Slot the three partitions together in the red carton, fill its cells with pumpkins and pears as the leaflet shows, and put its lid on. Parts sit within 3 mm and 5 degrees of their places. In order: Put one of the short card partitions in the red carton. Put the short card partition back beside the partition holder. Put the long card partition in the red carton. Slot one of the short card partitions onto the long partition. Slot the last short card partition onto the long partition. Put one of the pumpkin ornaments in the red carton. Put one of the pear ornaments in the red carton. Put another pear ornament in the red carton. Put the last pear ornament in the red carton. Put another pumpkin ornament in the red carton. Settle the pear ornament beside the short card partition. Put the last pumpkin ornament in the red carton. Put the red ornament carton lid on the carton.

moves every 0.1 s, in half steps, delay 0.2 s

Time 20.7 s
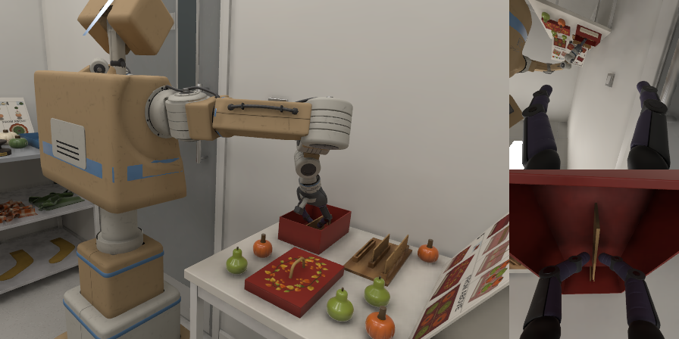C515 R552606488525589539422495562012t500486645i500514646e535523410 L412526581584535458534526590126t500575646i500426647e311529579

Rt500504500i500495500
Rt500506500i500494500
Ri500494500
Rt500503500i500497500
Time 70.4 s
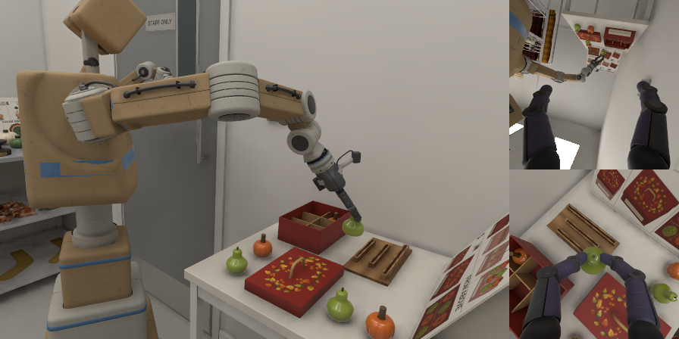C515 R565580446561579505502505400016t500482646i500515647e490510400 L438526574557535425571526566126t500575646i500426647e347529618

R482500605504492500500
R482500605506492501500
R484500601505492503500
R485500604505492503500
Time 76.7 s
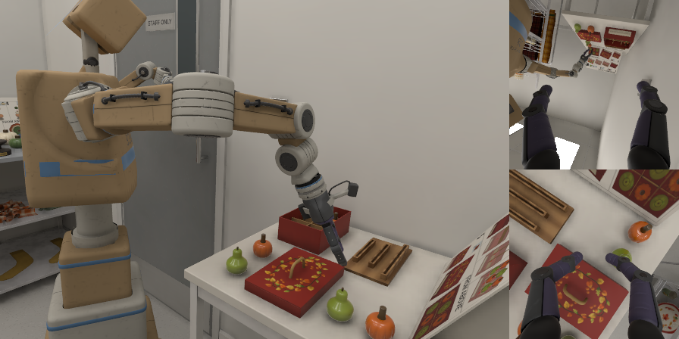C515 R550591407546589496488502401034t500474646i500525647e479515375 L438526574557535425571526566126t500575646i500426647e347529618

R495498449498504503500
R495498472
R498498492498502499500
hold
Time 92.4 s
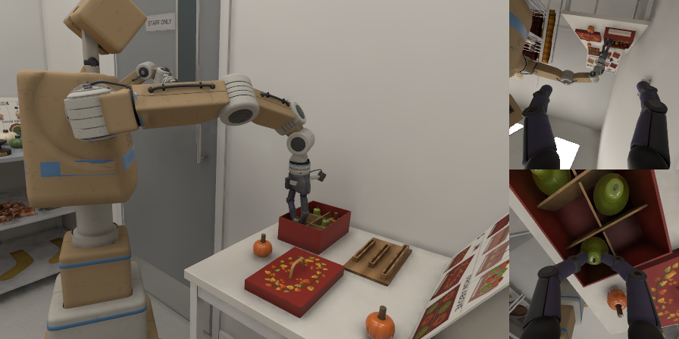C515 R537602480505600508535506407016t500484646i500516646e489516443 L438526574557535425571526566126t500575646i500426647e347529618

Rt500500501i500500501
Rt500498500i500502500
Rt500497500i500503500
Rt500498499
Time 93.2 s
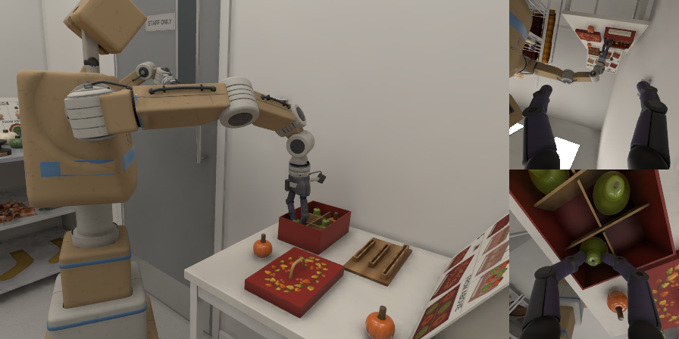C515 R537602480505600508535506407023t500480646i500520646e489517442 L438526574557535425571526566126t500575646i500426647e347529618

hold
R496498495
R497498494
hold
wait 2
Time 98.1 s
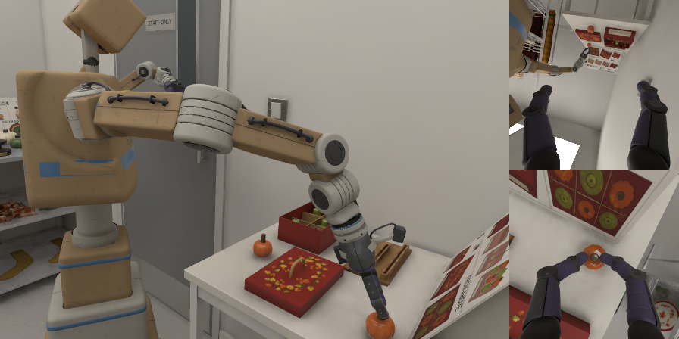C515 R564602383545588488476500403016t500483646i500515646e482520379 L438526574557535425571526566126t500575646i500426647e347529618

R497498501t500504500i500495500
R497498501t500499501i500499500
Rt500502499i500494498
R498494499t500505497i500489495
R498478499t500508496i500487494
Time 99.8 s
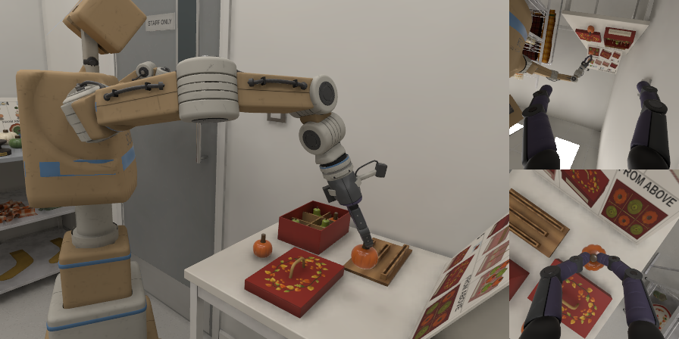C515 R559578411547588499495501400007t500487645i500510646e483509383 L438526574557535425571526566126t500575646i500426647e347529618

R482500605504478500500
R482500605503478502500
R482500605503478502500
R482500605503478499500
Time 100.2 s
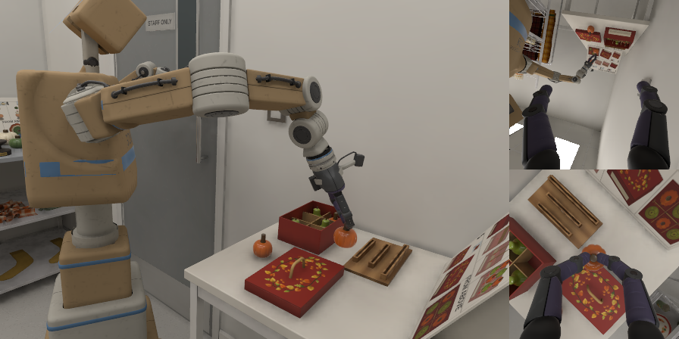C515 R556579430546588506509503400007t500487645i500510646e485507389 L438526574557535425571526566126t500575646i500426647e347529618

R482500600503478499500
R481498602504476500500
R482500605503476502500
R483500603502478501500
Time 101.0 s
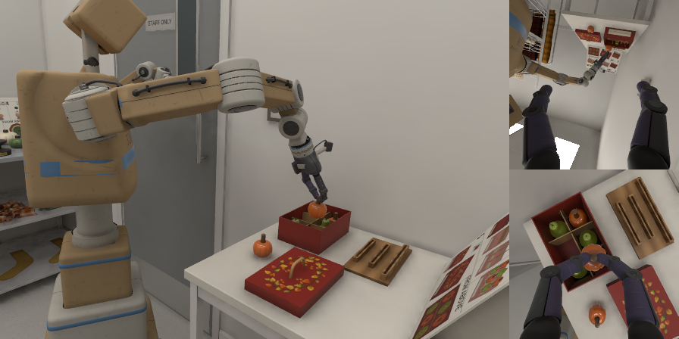C515 R549580476540589523540506409007t500487645i500510646e492507415 L438526574557535425571526566126t500575646i500426647e347529618

R492498546502490501500
R495496520
hold
R498498496
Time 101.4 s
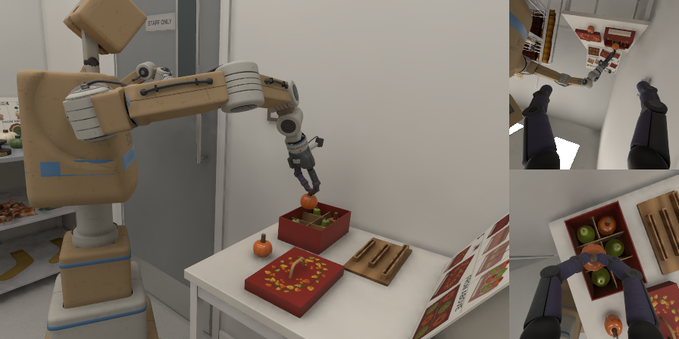C515 R546580493536589529551507414007t500487645i500510646e491508427 L438526574557535425571526566126t500575646i500426647e347529618

hold
hold
hold
R498498495
R499498493
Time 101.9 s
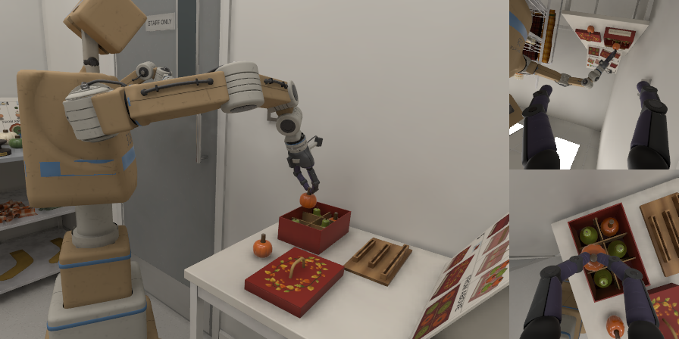C515 R546581493536589529551507414007t500487645i500510646e491508427 L438526574557535425571526566126t500575646i500426647e347529618

hold
hold
hold
R499514497
R498534496501498498500
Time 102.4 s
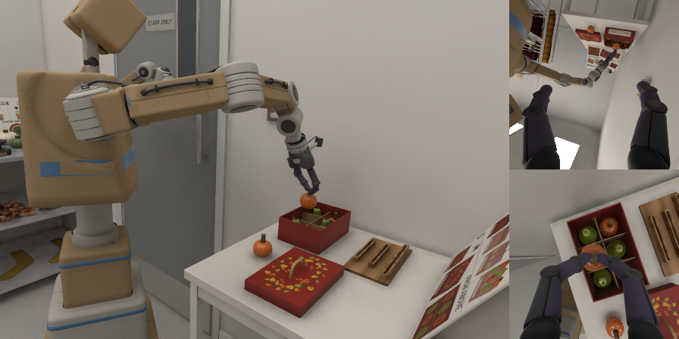C515 R546581492536589529551507414007t500487645i500510646e491508427 L438526574557535425571526566126t500575646i500426647e347529618

R498550496
R498556496
R498558499
R498554499
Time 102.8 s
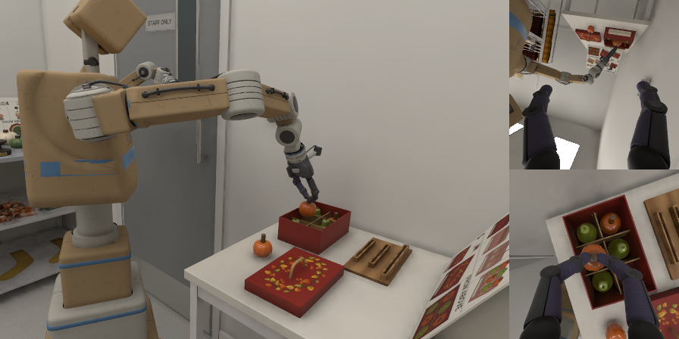C515 R546591492537588529552507415007t500487645i500510646e493514427 L438526574557535425571526566126t500575646i500426647e347529618

R498542496
R498530496
R498512496
Rt500506498i500492497
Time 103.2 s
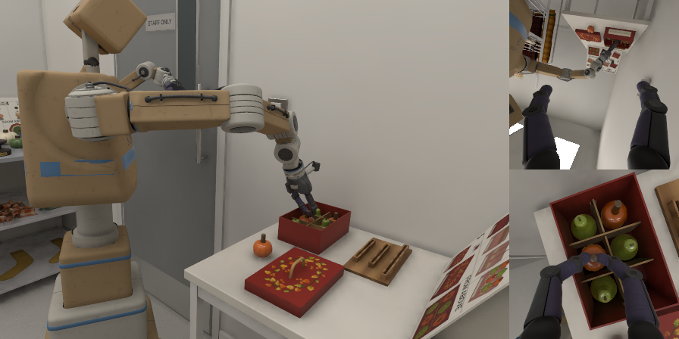C515 R546600492537588529552507415007t500487645i500510646e493519427 L438526574557535425571526566126t500575646i500426647e347529618

Rt500502499i500497499
Rt500499500i500501500
Rt500497500i500503500
hold
hold
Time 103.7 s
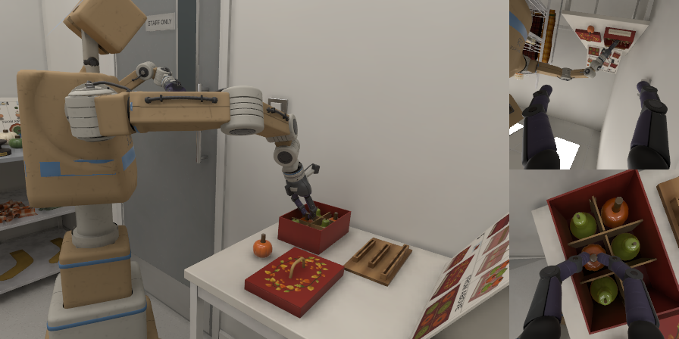C515 R546601492537588530552507415011t500485646i500512646e493520427 L438526574557535425571526566126t500575646i500426647e347529618

hold
hold
R499480497
R498462499
R502442501501494498500
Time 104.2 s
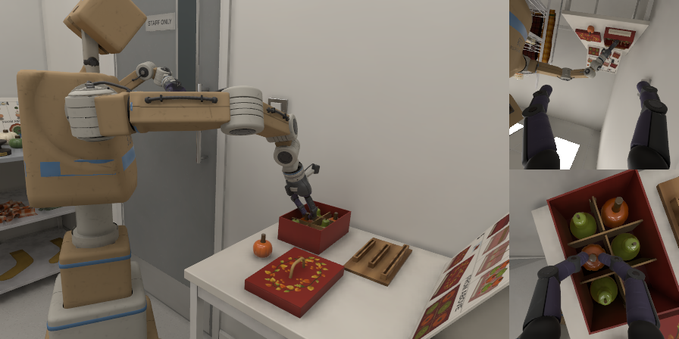C515 R546601492537588530552507415014t500484646i500514646e493520427 L438526574557535425571526566126t500575646i500426647e347529618

R504434505503484495500t500495500i500506500
R514452512507466488500i500507500
R522480522510450483500
R526500526513442482500
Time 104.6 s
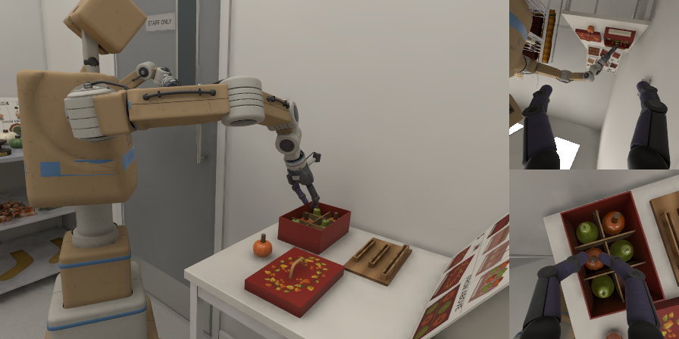C515 R547591493537587532556507418016t500482646i500515646e493514426 L438526574557535425571526566126t500575646i500426647e347529618

R527508529517440482500
R526510526519444483500e501534514
R526508524518448485500e501534535
R519506520514458487500e497538542
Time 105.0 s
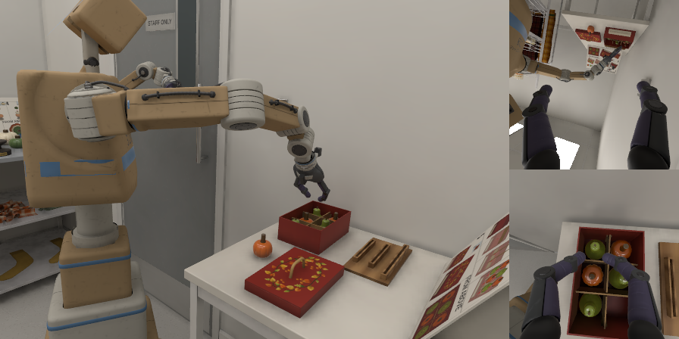C515 R553590501528578556587504450026t500479646i500521646e493519424 L438526574557535425571526566126t500575646i500426647e347529618

R511504513509470492500
R504500505507486495500
R499500497504496498500
hold
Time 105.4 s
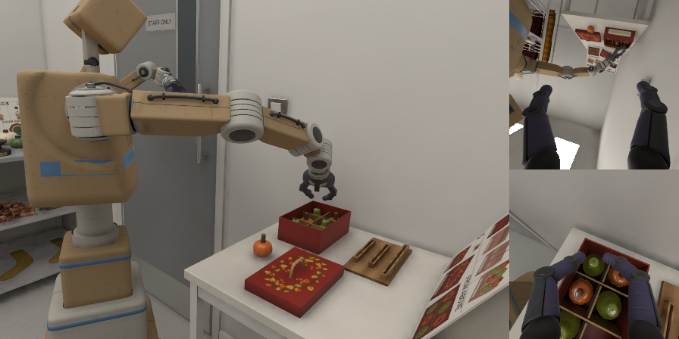C515 R556591505517572568597500476026t500479646i500521646e493525431 L438526574557535425571526566126t500575646i500426647e347529618

hold
R495514497
R493530496
R496538495
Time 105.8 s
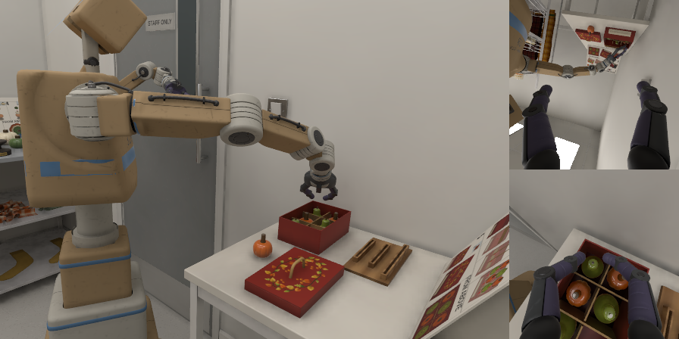C515 R557591505517571569597500476026t500479646i500521646e493526430 L438526574557535425571526566126t500575646i500426647e347529618

R498534496
R495532497
R495526497
R498514496
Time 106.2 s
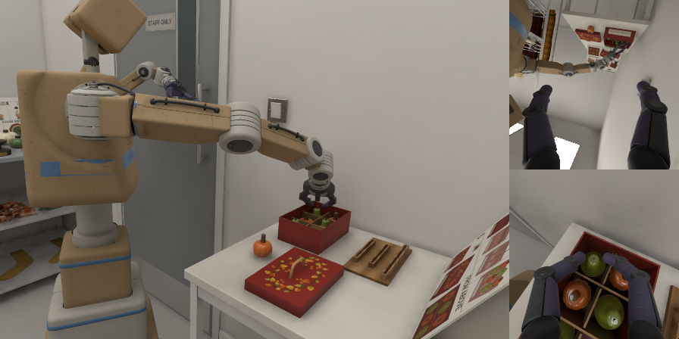C515 R556599505517571569597500476026t500479646i500521646e492532432 L438526574557535425571526566126t500575646i500426647e347529618

hold
hold
Rt500504500i500495500
hold
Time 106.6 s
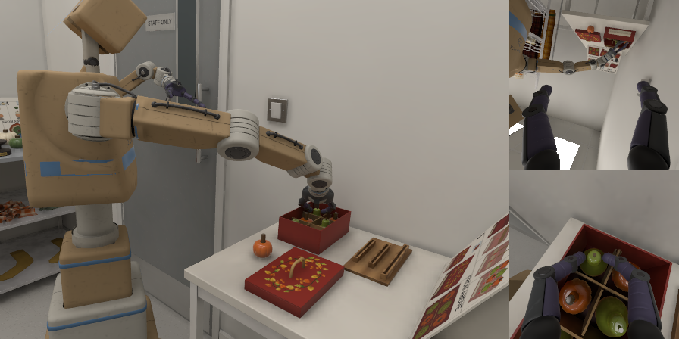C515 R556603505517571569597500476026t500479646i500521646e492534433 L438526574557535425571526566126t500575646i500426647e347529618

Rt500504500
Rt500504500
Rt500502500i500496499
Rt500504498i500491497
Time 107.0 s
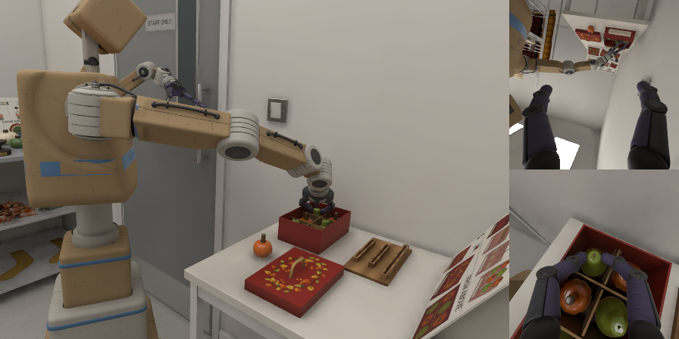C515 R556602505517571569597500476019t500482646i500518647e492534433 L438526574557535425571526566126t500575646i500426647e347529618

Rt500507497i500486495
hold
Rt500509497i500487495
hold
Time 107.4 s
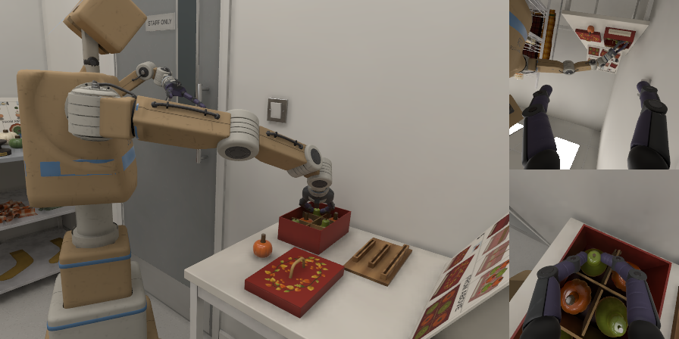C515 R556602505517571569597500476017t500483646i500516646e492534433 L438526574557535425571526566126t500575646i500426647e347529618

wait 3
R495496497
hold
hold
R497492498
hold
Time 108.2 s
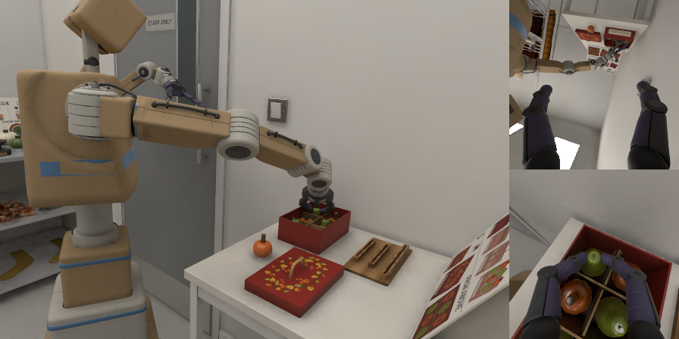C515 R556602505517571569597500476016t500483646i500516646e492533433 L438526574557535425571526566126t500575646i500426647e347529618

R496496500
R497502498
hold
Rt500506498i500491497
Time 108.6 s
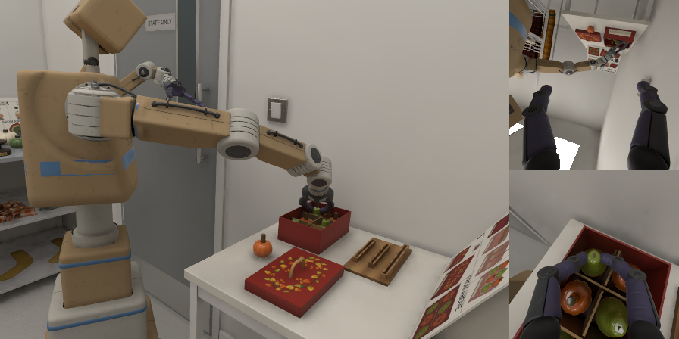C515 R556602506517571569597500476016t500483646i500516646e492533433 L438526574557535425571526566126t500575646i500426647e347529618

Rt500502499i500497499
Rt500499500i500501500
Rt500497500i500503500
hold
R497496498
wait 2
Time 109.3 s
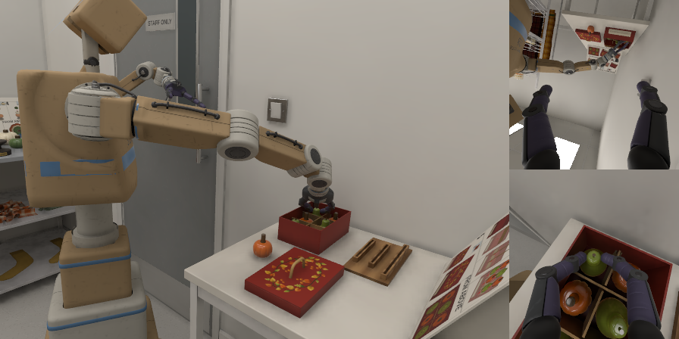C515 R556602505517571569597500476022t500480646i500518647e492534433 L438526574557535425571526566126t500575646i500426647e347529618

hold
R497478498
R496456495
R491432488499504502500i500501500
R481426477496508502500
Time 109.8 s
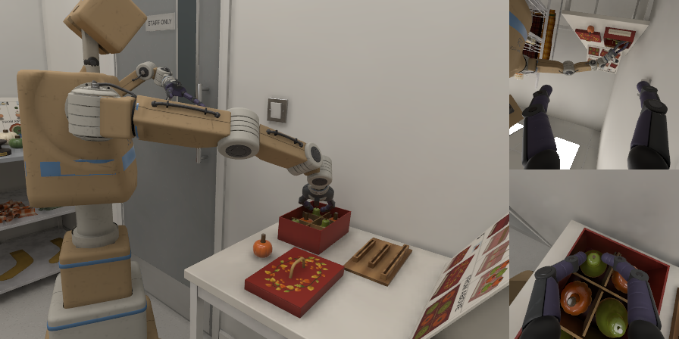C515 R556598506517570569597500476023t500480646i500519647e492530432 L438526574557535425571526566126t500575646i500426647e347529618

R462444458493518505500
R442470437487526506500
R430490426486532508500
R428502425486532508500
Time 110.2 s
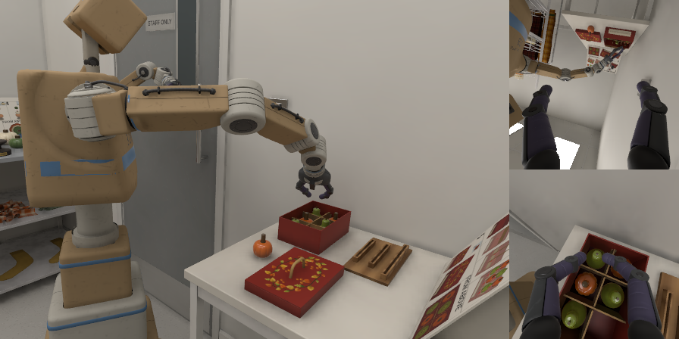C515 R549588498524574562593501464024t500480646i500520647e493513417 L438526574557535425571526566126t500575646i500426647e347529618

R430506426485534510500
R431506427485534510500
R431508427486534513500e488494456
R429508423486534513500e490504457
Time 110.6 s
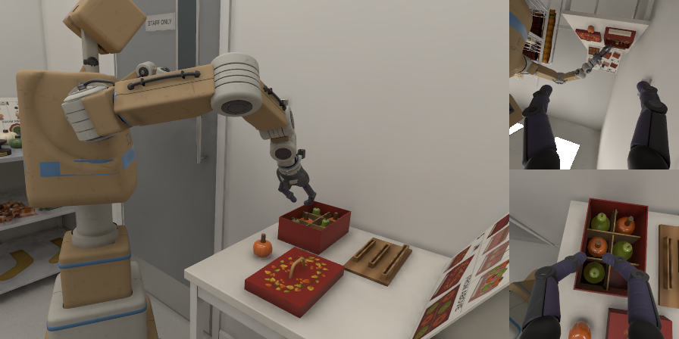C515 R535588482533581548581501442024t500480646i500520647e490505403 L438526574557535425571526566126t500575646i500426647e347529618

R433506423486534513500
R434506426488534514500
R435508429488534514500
R441506434489532512500
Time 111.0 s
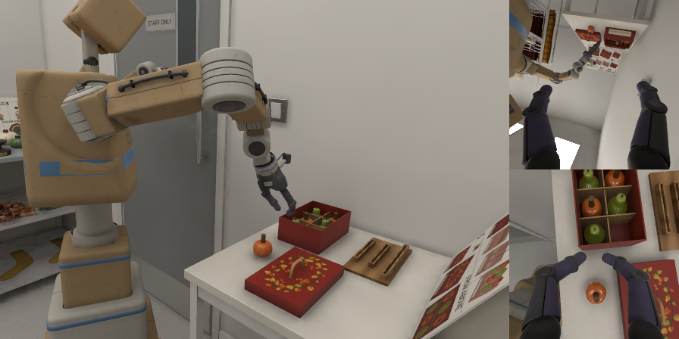C515 R521590465536587532564501423024t500480646i500520647e487505394 L438526574557535425571526566126t500575646i500426647e347529618

R453506446491526511500
R466504462492518509500e500506496
R482504478
R493502492
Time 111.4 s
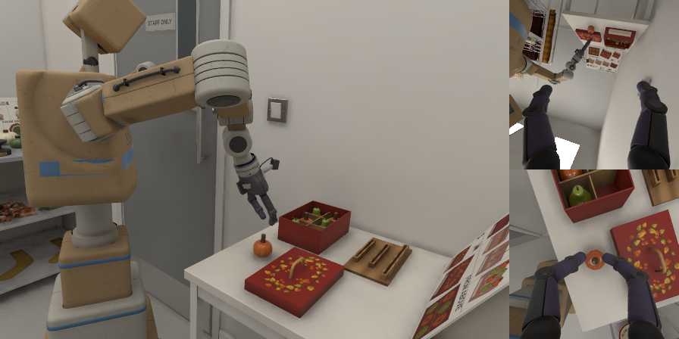C515 R512591455536591521550501414024t500480646i500520647e485503392 L438526574557535425571526566126t500575646i500426647e347529618

hold
hold
hold
hold
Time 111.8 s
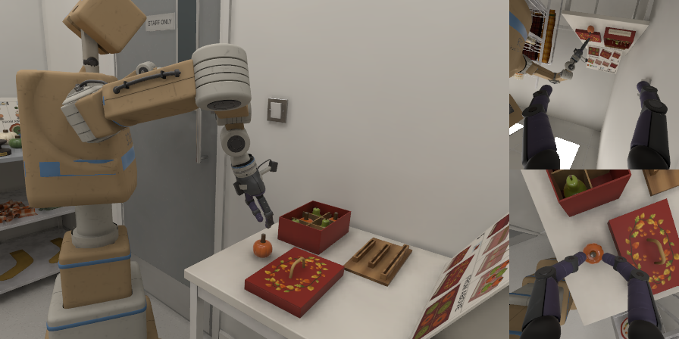C515 R511592453534592519548500412024t500480646i500520647e485504391 L438526574557535425571526566126t500575646i500426647e346529618

R498498499
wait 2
R500512500
R502526501500502500500
R500534500
R498534499t500504500i500495500
R498530499503500499500
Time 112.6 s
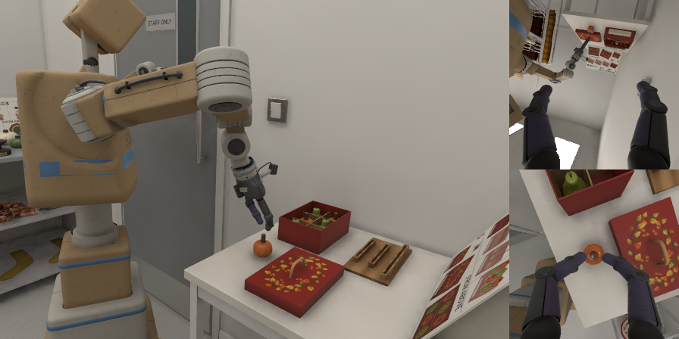C515 R511594454534592518548500412024t500480646i500520647e486506393 L438526574557535425571526566126t500575646i500426647e346529618

R498526499t500504500i500495500
R498514496t500504500i500495500
R499502497t500504500i500495500
Rt500504500i500495500
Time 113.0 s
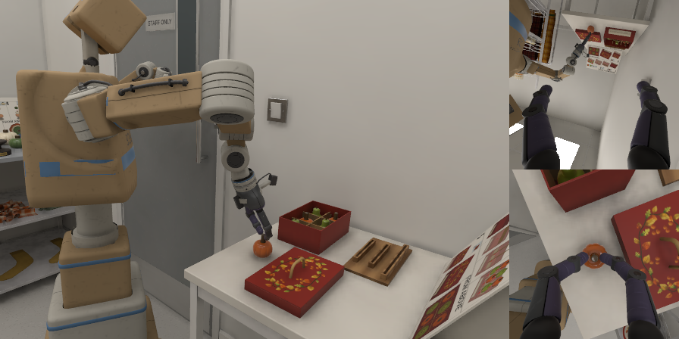C515 R511602454534592519548500412016t500484646i500516647e488511393 L438526574557535425571526566126t500575646i500426647e346529618

R498498499t500502500i500499500
Rt500502499i500495498
Rt500505497i500490495
R498494499t500508497i500486494
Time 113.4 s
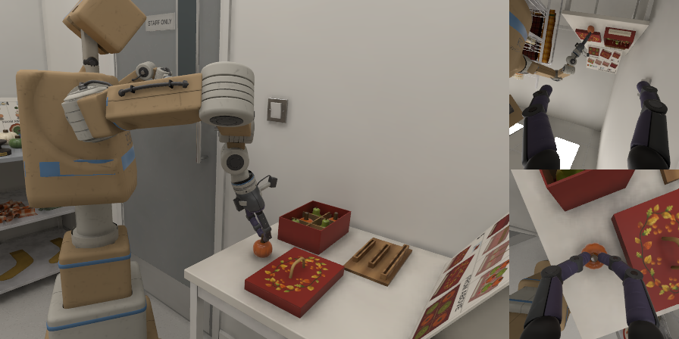C515 R511602454534592519548500412009t500487646i500513647e488511393 L438526574557535425571526566126t500575646i500426647e347529618

R498478499t500508497
R498458499i500488495
R499436497
R501420498e483450497
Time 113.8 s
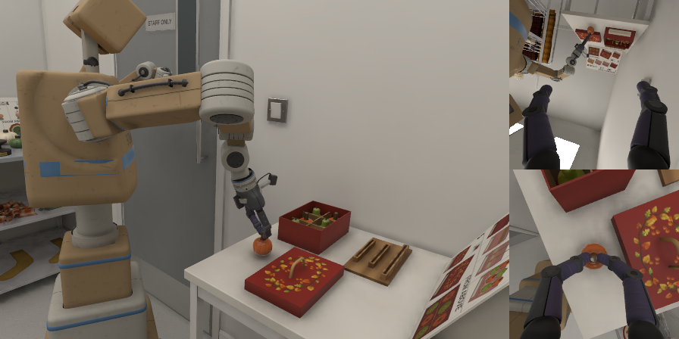C515 R511598454534592519548501412007t500487646i500511646e487509393 L438526574557535425571526566126t500575646i500426647e347529618

R511414504498502499500
R528424511497504501500
R558448524497506501500
R581476535497508501500
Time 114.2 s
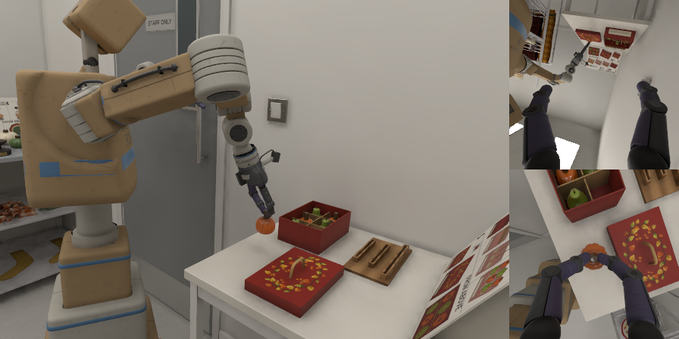C515 R514582455535592518547500411007t500487646i500511646e484499393 L438526574557535425571526566126t500575646i500426647e346529618

R595496540497510498500
R596502541497512498500
R593504539497512498500
R585504537498510496500
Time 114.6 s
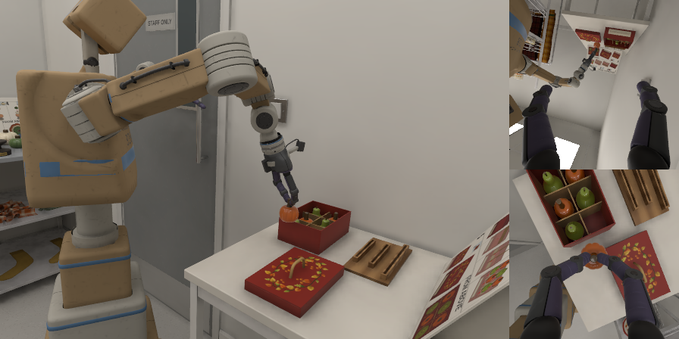C515 R530580463535593514541498409007t500487646i500511646e487498402 L438526574557535425571526566126t500575646i500426647e346529618

R567504529498506496500
R547502518499504497500
R524500507
R507498499500502496500
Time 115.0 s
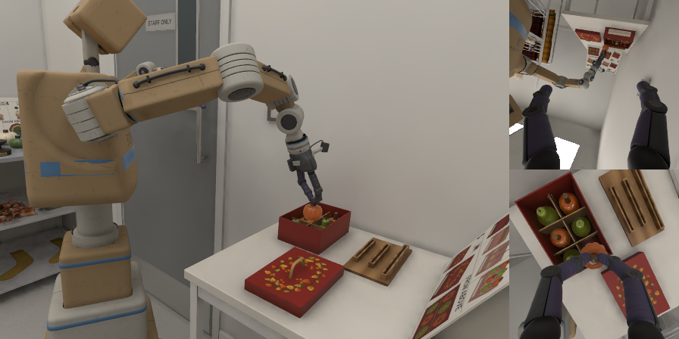C515 R547581470536593510535496407007t500487646i500511646e490502421 L438526574557535425571526566126t500575646i500426647e346529618

hold
hold
hold
hold
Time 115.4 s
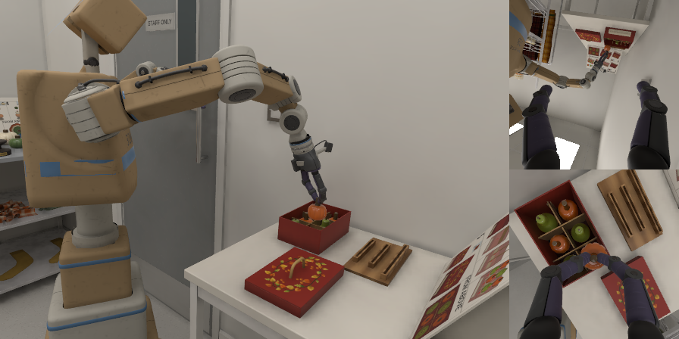C515 R548581471538592509535496406007t500487646i500511646e490502422 L438526574557535425571526566126t500575646i500426647e346529618

R498500496
R498500495
hold
hold
hold
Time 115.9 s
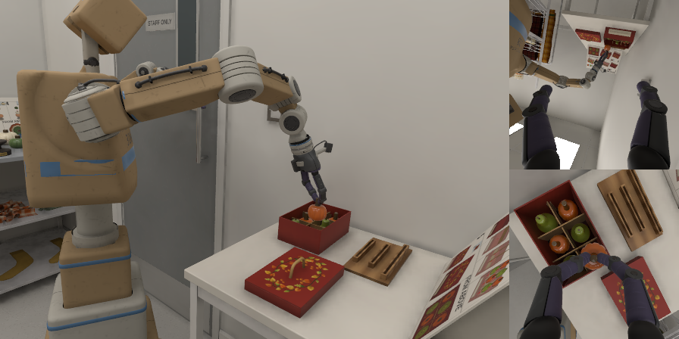C515 R548581470538592509535495406007t500487646i500511646e490502422 L438526574557535425571526566126t500575646i500426647e346529618

R497516498
R497534498501500503500
R497548498
R498556499
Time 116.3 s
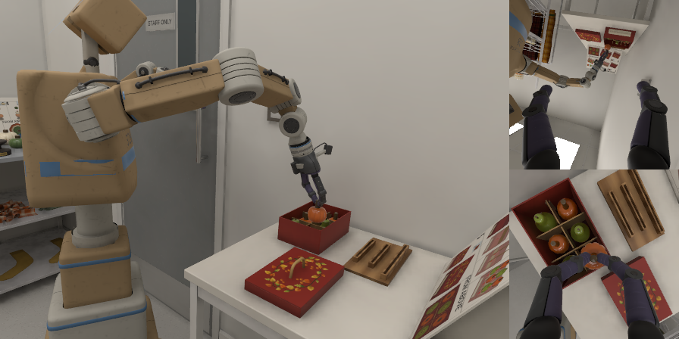C515 R548584471537592509535496406007t500487646i500511646e490503422 L438526574557535425571526566126t500575646i500426647e346529618

R499558497
R497554498e506530510
R497542498e504524509
R498530496e502516508
